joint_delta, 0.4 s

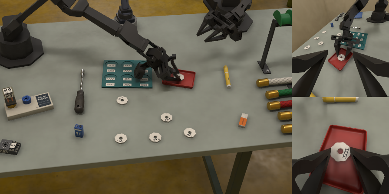R joints 57 46 68 31 29 135, 380 107 15, 13 66 -74, 98 -20 0, 39. L joints 19 -7 134 86 49 52, 351 208 161, 22 -87 -44, -97 -16 -16, 53. Camera 1528 -396 1105, -68 23 -70, 28 96 3

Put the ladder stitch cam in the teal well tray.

R496388625530491451496 L597600399494426567499
